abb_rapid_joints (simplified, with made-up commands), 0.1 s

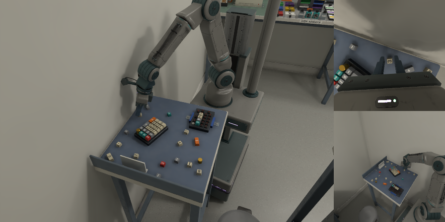R joints 44 13 19 115 -23 39 48, 472 -251 881, 16 -27 -95, -85 -53 1, 27. Torso joints 363. Base. Camera 1063 278 1563, -63 -40 -66, -50 87 -4
MoveAbsJ [43.9,13.4,19.1,114.6,-22.5,39.4,47.7], v10, fine, tool0;
g_MoveTo 26.8;
Set_torso [362.9];
Set_base [0.0,0.0,0.0];

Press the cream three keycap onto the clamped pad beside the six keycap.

MoveAbsJ [43.6,13.7,18.9,115.1,-23.0,38.7,48.2], v20, fine, tool0;
Set_base [-0.1,0.0,0.0];
